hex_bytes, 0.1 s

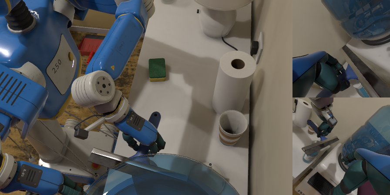R -234 687 227, 0 100 0, 98 0 -18, 96, tips 15 -12 123, 21 106 124, 4 106 125. L -53 754 355, 0 100 0, -94 0 33, 21, tips 15 -28 124, 21 -64 125, 3 -65 125. Camera 1032, -5 83 56, 100 6 0

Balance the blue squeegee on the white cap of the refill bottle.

8008008008008008000008008008008008008008008008008037FF826800800800EF7800800800800800800800800800
